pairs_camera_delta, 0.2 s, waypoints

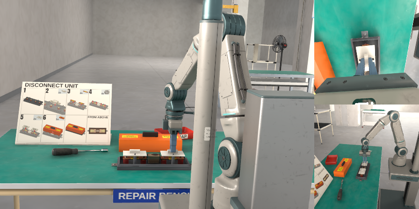R 61 171 1367, -4 98 18, 9 18 -98, 11. Base. Camera 1339, 4 -98 -18

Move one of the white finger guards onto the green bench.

position x=+0 y=-1 z=+0 rotation rx=+0.0 ry=+0.0 rz=+0.1 grip=-11 | base forward=+0 left=+0 turn_left=+0.0
